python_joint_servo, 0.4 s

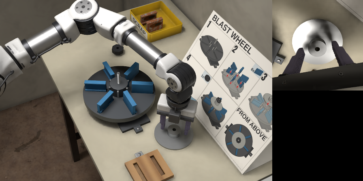R joints -10 105 97 87 75 84 -120, 714 -311 32, 0 0 -100, 70 -71 -1, 64. Torso joints 576. Base. Camera 240 -932 1036, 32 60 -73, 88 -48 0
arm.servo_j([-0.176, 1.826, 1.690, 1.516, 1.305, 1.474, -2.089])
arm.gripper.move(0.064)
torso.move(0.576)
base.move(0.000, 0.000, 0.000)

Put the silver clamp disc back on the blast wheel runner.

arm.servo_j([-0.176, 1.811, 1.703, 1.526, 1.319, 1.457, -2.096])
